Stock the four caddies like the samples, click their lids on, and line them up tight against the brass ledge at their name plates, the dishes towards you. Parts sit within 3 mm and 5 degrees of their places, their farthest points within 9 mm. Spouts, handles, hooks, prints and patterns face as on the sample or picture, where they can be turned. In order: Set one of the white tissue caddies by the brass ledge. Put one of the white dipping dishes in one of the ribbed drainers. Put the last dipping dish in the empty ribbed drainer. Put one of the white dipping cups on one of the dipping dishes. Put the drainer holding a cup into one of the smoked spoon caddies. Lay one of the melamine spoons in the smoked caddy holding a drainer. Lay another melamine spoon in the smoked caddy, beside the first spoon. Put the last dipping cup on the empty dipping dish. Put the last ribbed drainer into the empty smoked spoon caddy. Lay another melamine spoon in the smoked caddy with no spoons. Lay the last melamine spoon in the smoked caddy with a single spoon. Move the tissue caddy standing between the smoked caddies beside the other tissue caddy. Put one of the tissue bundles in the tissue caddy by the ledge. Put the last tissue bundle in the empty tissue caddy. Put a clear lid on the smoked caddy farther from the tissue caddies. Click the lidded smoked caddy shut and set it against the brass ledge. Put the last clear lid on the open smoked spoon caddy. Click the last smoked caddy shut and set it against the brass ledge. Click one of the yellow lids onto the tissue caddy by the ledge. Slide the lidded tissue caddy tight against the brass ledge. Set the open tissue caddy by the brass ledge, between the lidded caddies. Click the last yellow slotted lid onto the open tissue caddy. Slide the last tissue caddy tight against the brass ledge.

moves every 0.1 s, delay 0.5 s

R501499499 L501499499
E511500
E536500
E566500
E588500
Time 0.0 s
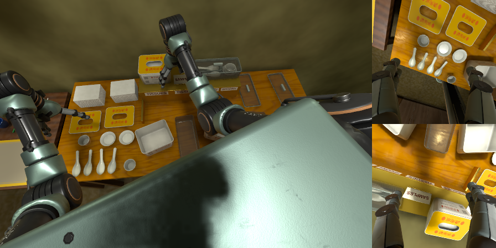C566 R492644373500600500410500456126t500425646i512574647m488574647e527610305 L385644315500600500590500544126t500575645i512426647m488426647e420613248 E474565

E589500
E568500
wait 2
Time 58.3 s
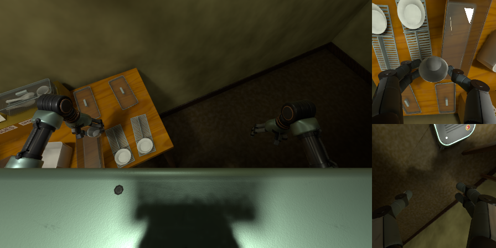C566 R593671312500600500406500533087t500447646i512552647m488551647e603616233 L397672319500600501406500467049t500533645i512468647m488467646e393609239 E500565

L557516490500483499500
L551517491500486499500
L537517494500491500500
L522515496500495500500
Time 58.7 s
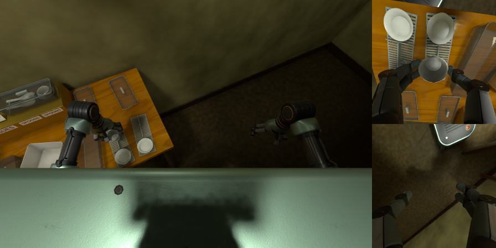C566 R593671312500600500406500533087t500447646i512552647m488551647e604616234 L420678315500600500415500447049t500533645i512468647m488467646e415622236 E500565

L509509497
hold
L499500499
hold
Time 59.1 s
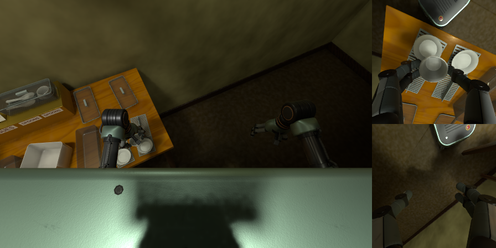C566 R593671312500600500406500533087t500447646i512552647m488551647e603616233 L444685312500600499431500427049t500533645i512468647m488467646e443627232 E500565

hold
hold
hold
hold
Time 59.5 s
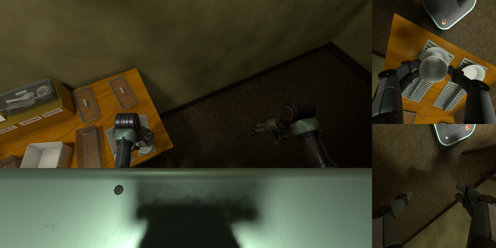C566 R593671312500600500406500533087t500447646i512552647m488551647e603616233 L450690311500600499435499424049t500533645i512468647m488467646e450627232 E500565

hold
hold
L498500499500499500500
hold
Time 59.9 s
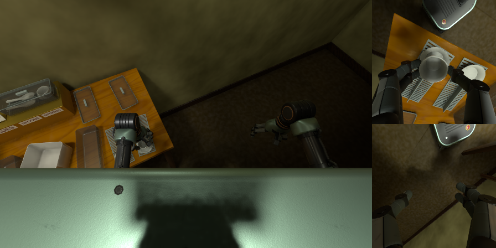C566 R593671312500600500406500533087t500447646i512552647m488551647e603616234 L450690311500600499435500424049t500533645i512468647m488467646e450627232 E500565

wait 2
L497507499
L495515500501501500500
L496517500
L498513499t500498500i500502500m500502500
L499506499t500499500i500501500m500501500
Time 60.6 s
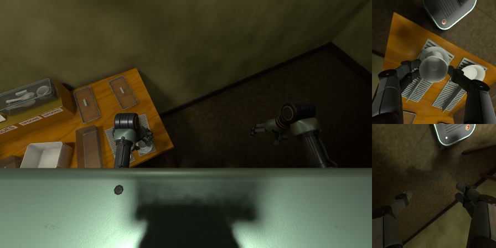C566 R593671312500600500406500533087t500447646i512552647m488551647e603616233 L450690311500600499435499424049t500533645i512468647m488467646e450627232 E500565

L500502499t500501500i500499500m500499500
Lt500502500i500498500m500498500
Lt500504500i500496500m500496500
Lt500505500i500495500m500495500
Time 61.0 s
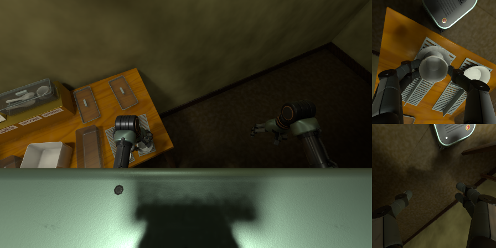C566 R593671312500600500406500533087t500447646i512552647m488551647e603616234 L449695311500600500435500424049t500533645i512468647m488467646e448627232 E500565

L499499499t500505500i500495500
Lm500497500
Lt500502500
hold
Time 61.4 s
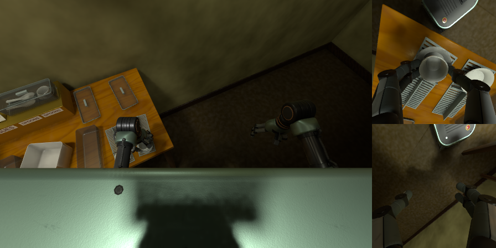C566 R593671312500600500406500533087t500447646i512552647m488551647e603616234 L449697311500600500435500424052t500535646i512466647m488466647e448627232 E500565

Li500499500
hold
hold
L500500500
Lt500496500i500504500m500504500
